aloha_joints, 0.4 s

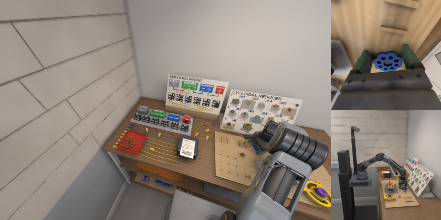R joints 26 54 73 0 54 -137, 570 -244 25, 0 0 -100, 93 36 0, 75. Torso joints 463. Base. Head 18 42. Camera 20 192 697, 71 23 -67, 31 -95 0
[0.446, 0.937, 1.268, 0.003, 0.939, -2.387, 0.80, 0.463, 0.000, 0.000, 0.000, 0.313, 0.733]

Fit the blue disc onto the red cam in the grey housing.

[0.446, 0.924, 1.270, 0.002, 0.950, -2.387, 0.76, 0.463, 0.000, 0.000, 0.000, 0.312, 0.733]
